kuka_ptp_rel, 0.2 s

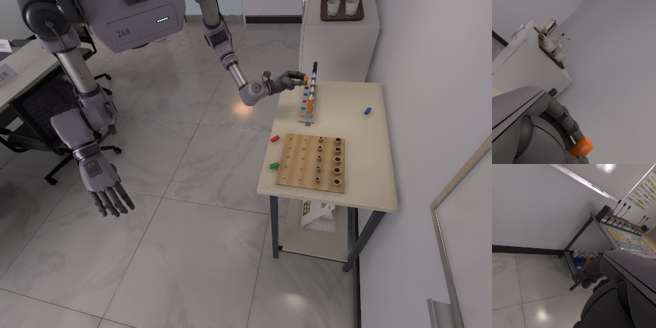R joints -11 4 136 2 -88 3, 379 -280 242, 0 0 -100, 100 0 0, 96, tips 15 -12 123, 26 105 124, 5 106 125, -16 106 122, -40 102 103. L joints -35 14 93 -74 -82 -149, 213 527 190, 69 72 -9, 72 -69 4, 13, tips 15 -32 124, 22 -61 125, 5 -59 125, -12 -42 56, -28 -40 52. Torso joints 553. Base. Camera 956 -136 849, -58 26 -77, 52 85 -10

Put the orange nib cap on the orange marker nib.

R: PTP_REL {A1 -0.09, A2 -0.22, A3 0.03, A4 -0.13, A5 0.02, A6 -0.14}
L: PTP_REL {A1 0.27, A2 0.08, A3 -2.69, A4 -1.13, A5 0.59, A6 1.63}
L: GRIP(0.2)
